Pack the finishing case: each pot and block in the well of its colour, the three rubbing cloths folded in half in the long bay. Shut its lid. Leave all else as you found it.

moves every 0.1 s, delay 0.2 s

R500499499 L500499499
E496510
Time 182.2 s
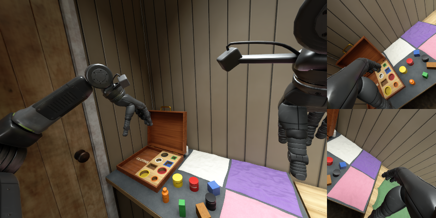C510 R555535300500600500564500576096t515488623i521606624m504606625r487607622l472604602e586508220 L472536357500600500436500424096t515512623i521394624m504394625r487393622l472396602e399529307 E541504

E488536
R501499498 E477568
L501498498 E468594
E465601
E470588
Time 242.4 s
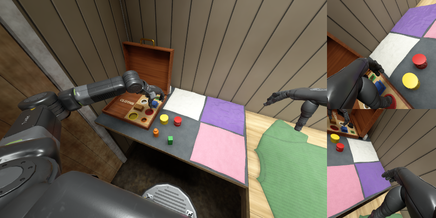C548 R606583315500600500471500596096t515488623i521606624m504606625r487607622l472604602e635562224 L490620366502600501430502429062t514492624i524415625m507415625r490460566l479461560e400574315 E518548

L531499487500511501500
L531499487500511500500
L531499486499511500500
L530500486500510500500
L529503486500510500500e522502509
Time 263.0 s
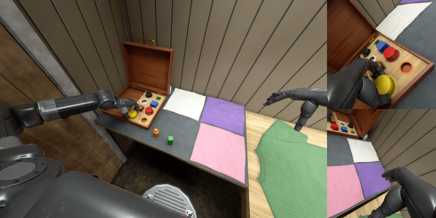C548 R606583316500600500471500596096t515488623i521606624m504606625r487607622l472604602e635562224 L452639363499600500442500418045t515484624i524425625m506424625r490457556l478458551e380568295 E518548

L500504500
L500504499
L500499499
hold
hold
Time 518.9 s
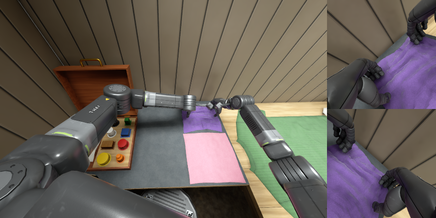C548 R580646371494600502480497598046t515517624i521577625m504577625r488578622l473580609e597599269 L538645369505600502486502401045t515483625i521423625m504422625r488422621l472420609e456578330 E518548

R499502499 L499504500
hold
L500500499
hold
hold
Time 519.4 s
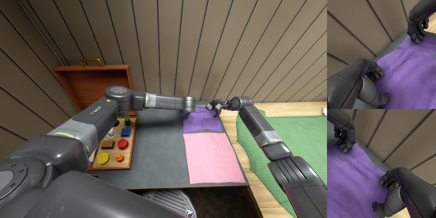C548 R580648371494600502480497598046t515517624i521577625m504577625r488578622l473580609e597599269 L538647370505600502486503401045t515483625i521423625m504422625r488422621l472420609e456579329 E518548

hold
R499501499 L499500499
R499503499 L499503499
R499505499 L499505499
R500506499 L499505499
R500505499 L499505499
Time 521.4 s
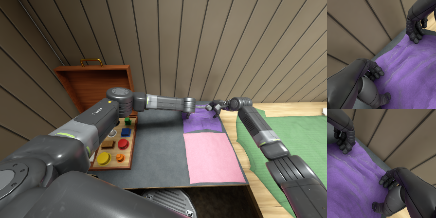C548 R580649372494600501480497598047t515516625i521577625m504577625r488578622l473580609e596600271 L538650370505600501485502401045t515483624i521423625m504422625r488422621l472420609e457580329 E518548

R499503498 Lm500500501
hold
Rm500501500 Lm500499501
Rt501502499
hold
Rm500501501
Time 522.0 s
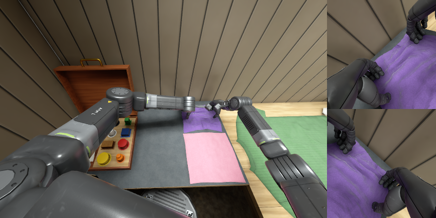C548 R580650372494600500480499598047t515516624i521577625m504577625r488578622l473580609e596599271 L538650370505600499485500401045t515484625i521423625m504423625r488422621l472420609e457580329 E518548

hold
Lm500498501
Rt500502500
R500503498m500502501
R500504498500500500500 L499503498t500500499
hold
Rt500501501
Rt500505500i500496500m500496500r500495500l500495500 L499503499t500496500i500505500m500504501r500505500l500505500
Rm500495500
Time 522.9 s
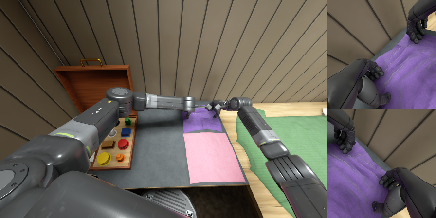C548 R580650372494600501480498598046t515517624i521577625m504577625r488578622l473580609e596599271 L538650370505600500485500401045t515484624i521423625m504423625r488422621l472420609e457580329 E518548

R499504498i500496500m500495500r500495500l500495500 Lt500496500i500505500m500505500r500505500l500505500
Rt499500500i500496500m500495500r500495500l500495500 Lt500497500i500505500m500505500r500505500l500505500
R500503498i500496500m500499500r500495500l500495500 Lt500497500i500505500m500501500r500505500l500505500
Ri500496500r500495500l500495500 Lt500497500i500505500r500505500l500505500
R500504497t500501500i500496500r500495500l500495500 Lt500497500i500505500r500505500l500505500
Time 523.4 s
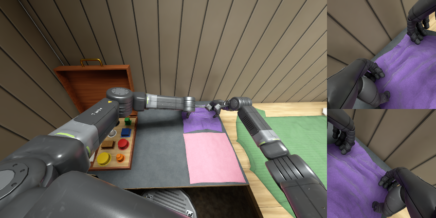C548 R580650372494600501480498598042t515517624i521572625m504575626r488572622l473574609e596599271 L538650371505600500485501401037t515479624i521429625m504425625r488428621l472427609e457580329 E518548

Ri500496500r500495500l500495500 Lt500496500i500505500m500500501r500505500l500505500
Ri500496500r500495500l500495500 Lt500496500i500505500r500505500l501505500
Ri500496500r500495500l500495500 Lt500496500i500505500r500505500l501506500
Ri500496500r500495500l500495500 Lt500496500i500505500r500505500l500505500
Ri500496500r500495500l500495500 Lt500496500i500505500r500505500l500505500
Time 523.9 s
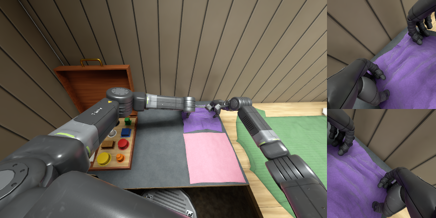C548 R580650372494600501480498598039t515517624i521567625m504575625r488564622l472566609e596599271 L538650370505600500485501401031t515476624i521437625m504424625r488435621l472434609e457580329 E518548

Ri500496500r500495500l500495500 Lt500495500i500505500r500505500l500505500
Ri500496500r500495500l500495500 Lt499495500i500505500r500505500l500505500
Ri500496500r500495500l500494500 L498502499t500495500i500506500r500505500l500505500
Ri500496500r500494500l500494500 Lt500495500i500506500r500505500l500505500
Ri500496500r500494500l501494500 L499503499t500494500i500507499r500505500l500506500
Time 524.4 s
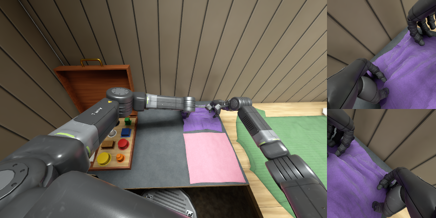C548 R580650372494600501480498598036t515517624i521560625m504575625r488556622l472558609e596599271 L538649370505600500485500401021t515471624i521445626m504424625r488444622l472443609e457580329 E518548

Ri500495500r500495500l501495500 Lt500494500r500505500
Ri500495500 Lt500493500r500505500
Ri500495500 Lt500494499i499504499m500502500r500494500l501492500
Ri500495499 Lt501490497i499507498m500504499r500493500l501492500
Rt500504500r500502500l500501500 L498503499t501487496i499509497m500506499r500495500l500495500
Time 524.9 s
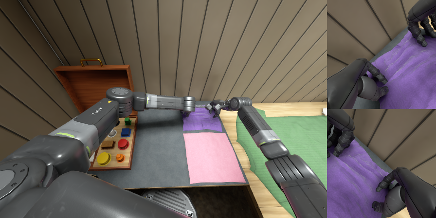C548 R580650372494600501480498598033t515517624i521554625m504575625r488548622l472550610e596599271 L538649370505600500485500401015t515467625i522450626m504424626r488451622l472450609e457580329 E518548

Rt500510499m500498499r500510500l500511500 L498502498t501488496i499508497
Rt500515498i499498499m500497499l500510500
Rt500516498i499497499m500496499r500506500 Lt501487496m500502500r500501500l500501500
L499503498
R499503500t500513498i500497499m500497500r500499500l500499500
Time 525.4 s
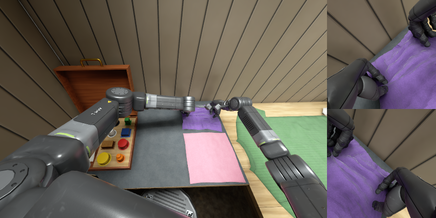C548 R580650372494600500480498598027t515519624i521548624m504574625r488555622l473557609e596599271 L538649370505600499485500401010t515465625i522451625m504429625r488446622l472444609e457580329 E518548

Rt500513498
R499502500i500498499m500498500r500498500l500498500 Lt501486496
Rt501510498m500498500l500498500 L499503498
Ri500498499m500497500r500498500
R499502499i500498500 Ll500501500
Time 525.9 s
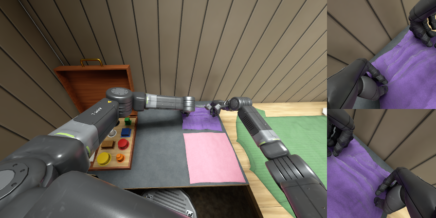C548 R580650371494600500480499598014t515529624i520544623m504570624r488555622l473557609e596599271 L538649370505600499485500401009t515465625i522451625m504431625r488447622l472444609e457580329 E518548

R499503499t500507499l500499500
Rr500499500
Rm500498500r500499500l500499500
Rt501509498m500497500r500498500l500498500
Rm500496500
Rr500498499l500498500
hold
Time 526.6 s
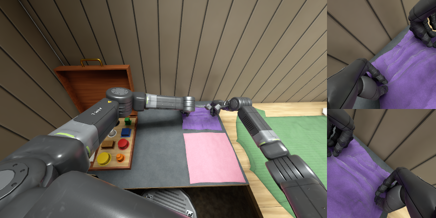C548 R580650372494600501480498598010t515531624i520542623m504569625r488553622l472555609e596599271 L538649371505600499485500401009t515465625i522451625m504431625r488447622l472445609e457580329 E518548

Rr500498500
Rt500509498m501497499
Rl500499500
hold
Rm500497500
Rt501507498 Lm500501500
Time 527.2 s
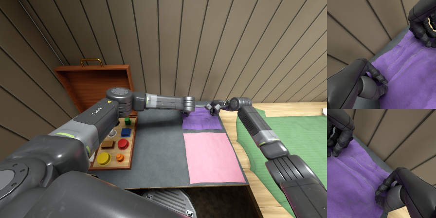C548 R580650372494600501480498598006t515534623i521544624m504566624r488550622l472552610e596600271 L538649370505600499485500401009t515465625i522451625m504431625r488447622l472445609e457580329 E518548

Lt501485496
Ri499496499 L499502499i499508497r500501500
hold
R501502498t501507498m500497500 Lt501485495
Rt501507498i500497499r500499500 L499501498m500501499r500501500l500501500
hold
Rl500499500 Lm500501500
Rt502507498
hold
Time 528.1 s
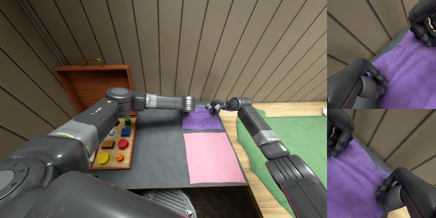C548 R580650372494600501480498598005t514535623i520544623m504565625r488549622l472552609e596599270 L538649370505600499485500401007t515464625i522450625m504432624r488448622l472446609e457580329 E518548

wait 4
Rt502510497i499495498m500497499 Lt502483494i498510496
R501503497t503517494i499491496m500495498 Lt503475490i497514494m500503499
Rt503518493i499490495m500494498 Lt503474490i497515494
L500502498
Li498516493
R500503497 Lt504476490
hold
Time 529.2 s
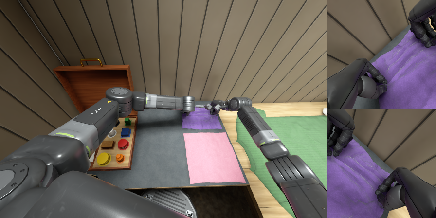C548 R579650372494600501480498598000t512540622i520546624m504563624r488548622l472551609e596600270 L538649370505600499485500401005t514462625i521449626m504435624r488448622l472446609e457580329 E518548

L499502498
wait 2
R501502497 L499500498
R501500497 L499499498
R501497497 L499496498
R500494498 L499493498
R499491499l501499500 L499491499
R499490499r500499500 L499491499
R499491499t504496503i502501500m500502502r500498500l500498500 L500491499
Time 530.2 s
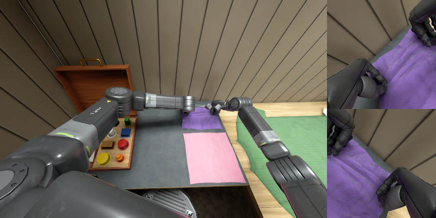C548 R580649371494600500480498598000t511541621i519546624m504559623r488548622l472551609e596599270 L538648370505600499485500401004t514462625i521449626m504435624r488448622l472446609e456580329 E518548

R499491499t504499503i502500500m500499502 L500491500
R500493499 L499493500
R500496499t502504501i501502501m500496501r500504500l500504500 L499496499
Rt502505500m500496500 L499498499
Ri500501500m500495500
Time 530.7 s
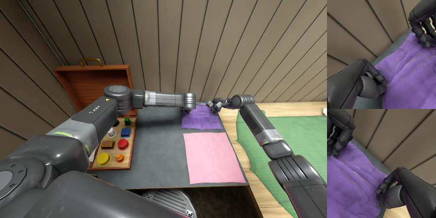C548 R580645371494600500480498598000t513539624i521548625m504559625r488547622l472549610e597598270 L538644370505600499485500401004t514462625i521449626m504435624r488448622l472446609e456578330 E518548

Rm500495500
Rm500495500
Rt502505499i499496499m500500499
Rt501502499i500498499m500503499r500502500l500502500
R500498499t501492500i500511501m500510500r499511501l499506500 L499497499
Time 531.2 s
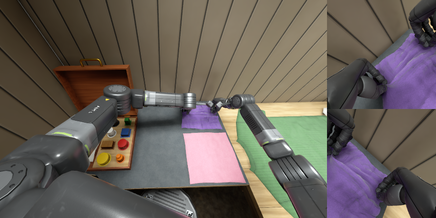C548 R580645371494600500480498598000t514542624i521552626m504552626r488551622l472553610e597598270 L538644370505600499485500401004t514462625i521449626m504435624r488448622l472446609e456578330 E518548

R500497499t501480501i501518500m500518501r500516500l500520500 L499495499
R500496499t502481500i500521500m500514500r500517500 L499492499
R499495499t500484500i500515499m500512500r501511499 L500491499
R499495499i499508499r500509500l501507499 L500490499
R500495499r500505500 L499490499
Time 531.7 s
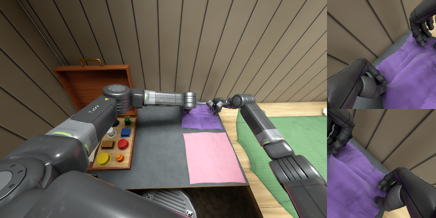C548 R580645371494600500480498598025t515527625i522566627m504568625r487566622l471569610e597598270 L538643370505600499485500401004t514462625i521449626m504435624r488448622l472446609e455577330 E518548

R500496499t500499500i500501499 L499490499
R500495499 L499491499
R500495499l500501500 L499491499
R500495500 L499490500
R500495500 L500489500
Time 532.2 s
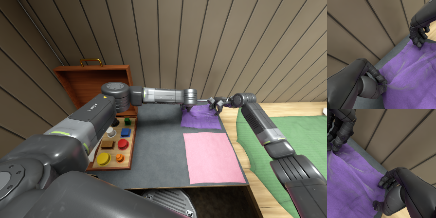C548 R580643371494600500480498598040t515519625i521574625m504574625r488575622l472576609e598598270 L538638369505600499485500401004t514462625i521449626m504435624r488448622l472446609e455575331 E518548

R500495499 L500490499
R500495499 L499491499
R499496499 L499491499
R499496499 L499491499
R499496499 L499492499
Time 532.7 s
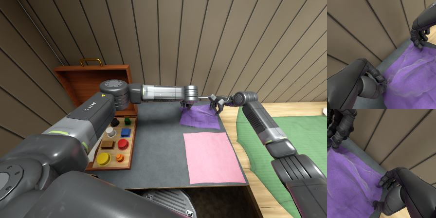C548 R580641371494600500480498598040t515519625i521574625m504574625r488575622l472577609e598597270 L538633370505600499485500401004t514462625i521449626m504435624r488448622l472446609e454573331 E518548

hold
L500497499
R500499499
hold
L499498500
hold
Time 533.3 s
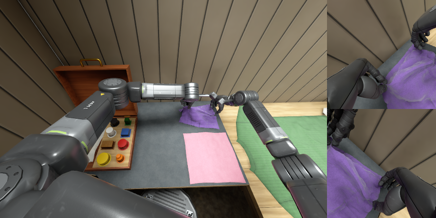C548 R580640371494600500480498598040t515519625i521574625m504574625r488575622l472577609e599597270 L538631369505600499485500401004t514462625i521449626m504435624r488448622l472446609e454572331 E518548

hold
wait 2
R497499499t500502500r500497500l500496500
R495499499500500499500t501507499i500497500m500498500
R492499499500500498500t500503500i500498500l500498500
R490500499501500498500t500505499i500497500l500499500
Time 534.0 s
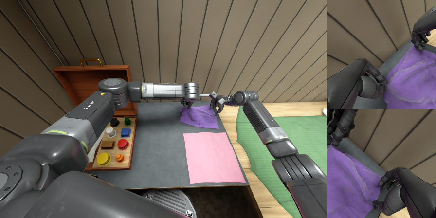C548 R580640371494600500480498598039t515520625i521574625m504574625r488573622l472575609e599597270 L538630370505600499485500401004t514462625i521449626m504435624r488448622l472446609e454572331 E518548

R489501498501500498500t500510498i500495499m500497499
R490503498500500498500t500499500i500499500m500498500
R493505499500500498500m500499500
R494508499
R496509499500500499500
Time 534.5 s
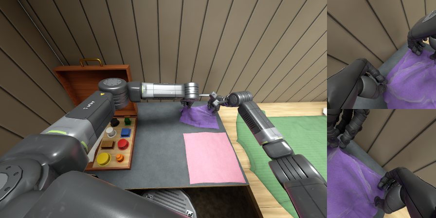C548 R576641371498600501480499598028t515527624i521569625m504571625r488572622l472573609e597598270 L538630370505600499485500401004t514462625i521449626m504435624r488448622l472446609e454572331 E518548

R498509499
R499508499
R499507499
R499505499
R499502499
